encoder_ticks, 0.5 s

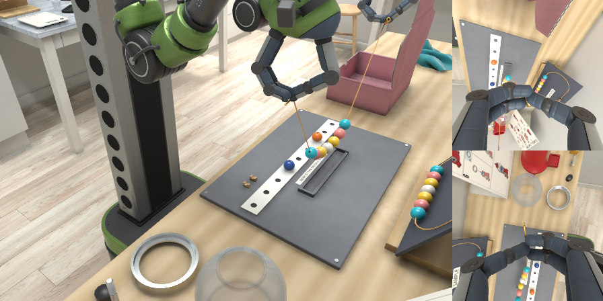R joints 5 25 116 1 -98 156, 601 -296 277, 6 -25 -97, -97 -25 1, 0, tips 0 -6 129, 12 5 130, -12 5 130. L joints -4 15 125 2 -83 -157, 599 143 277, 30 -30 -91, 95 22 24, 0, tips 0 7 129, 12 -3 128, -12 -9 131. Torso joints 648. Base. Camera 805 -717 523, -49 65 -59, 80 60 0
2101,2327,3368,2060,929,3823,0,0,-6,129,12,5,130,-12,5,130,2003,2218,3469,2066,1109,266,0,0,7,129,12,-3,128,-12,-9,131,648,0,0,2048

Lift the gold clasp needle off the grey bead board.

2101,2327,3368,2060,929,3823,0,0,3,122,12,-3,126,-12,-2,126,2002,2219,3468,2065,1109,267,0,0,3,127,12,-2,127,-12,3,122,648,0,0,2048
